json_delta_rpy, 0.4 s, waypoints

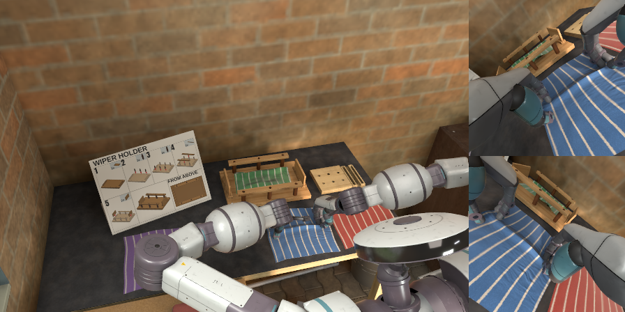R 647 -128 18, -1 1 -100, 100 2 -1, 2, tips 24 52 147, 30 74 151, 6 75 152. L 677 61 22, 0 0 -100, -97 26 0, 31, tips 21 -36 154, 30 -82 156, 6 -93 155. Base. Camera -265 565 1261, 73 -26 -63, -35 -94 -1

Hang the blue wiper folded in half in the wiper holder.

{"right": {"grip": 0.18, "thumb": {"thumb_x": -2.4, "thumb_y": -12.6, "thumb_z": 6.5}, "index": {"index_x": 0.0, "index_y": 14.5, "index_z": 3.2}, "middle": {"middle_x": 0.0, "middle_y": -0.9, "middle_z": 3.0}}, "left": {"grip": 0.16, "thumb": {"thumb_x": 0.1, "thumb_y": -6.4, "thumb_z": 0.0}, "index": {"index_x": 0.0, "index_y": 13.8, "index_z": -1.5}, "middle": {"middle_x": 0.0, "middle_y": -0.2, "middle_z": 0.1}}}
